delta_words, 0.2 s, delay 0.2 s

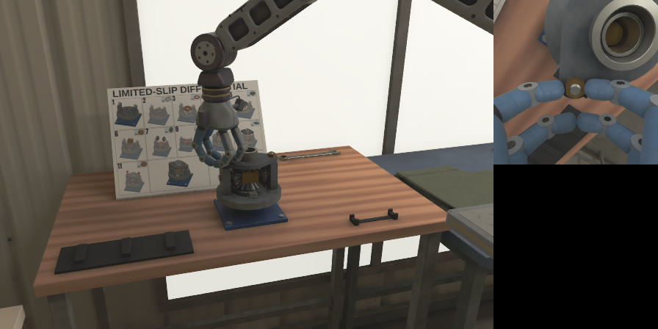R -69 357 902, 0 100 0, 80 0 -60, 17, tips 18 -17 131, 18 16 131, -18 8 131, -18 -7 131. Base. Camera 496, -1 37 93, 100 2 0

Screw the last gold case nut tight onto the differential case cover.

R right 0 close 17t500520488i500473481m500475481r500524480 B500500500
